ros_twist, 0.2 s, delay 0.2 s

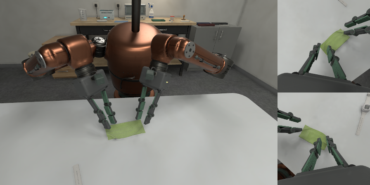R 738 -143 822, 24 30 -92, 79 -62 0, 20. L 721 -14 821, 29 -28 -92, -70 -71 0, 28. Camera 1139 -77 1201, -84 9 -54, 9 100 1

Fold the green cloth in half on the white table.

right_twist: {linear: {x: -0.044, y: -0.059, z: 0.064}, angular: {x: 0.00, y: 0.00, z: 0.00}}
right_gripper: {position: 0.020}
left_twist: {linear: {x: -0.047, y: 0.050, z: 0.066}, angular: {x: 0.00, y: 0.02, z: 0.00}}
left_gripper: {position: 0.028}
